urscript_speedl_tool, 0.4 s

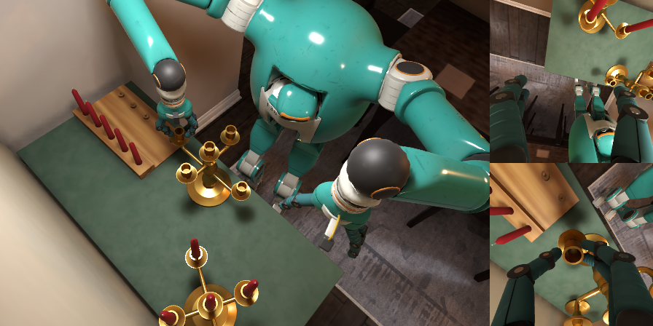R -117 815 531, 0 100 0, 98 0 22, 29, tips 0 -23 146, 12 23 147, -12 24 147. L 195 572 182, 0 100 0, -85 0 52, 126, tips 0 75 145, 12 -74 147, -12 -74 147. Base. Camera 1014, 9 88 47, 100 -10 0

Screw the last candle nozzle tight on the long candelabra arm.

speedl(in_tool([-0.005, 0.001, 0.001, 0.00, -0.01, -1.94]), a=5) # right
rq_move(193) # right
set_thumb([0.000, -0.004, 0.000]) # right
set_index([0.000, 0.000, 0.000]) # right
set_middle([0.000, -0.002, 0.000]) # right
speedl(in_tool([0.000, 0.000, 0.000, 0.00, 0.00, 0.00]), a=5) # left
rq_move(0) # left
set_thumb([0.000, 0.000, 0.000]) # left
set_index([0.000, 0.000, 0.000]) # left
set_middle([0.000, 0.000, 0.000]) # left
set_base([0.000, 0.000, 0.000])
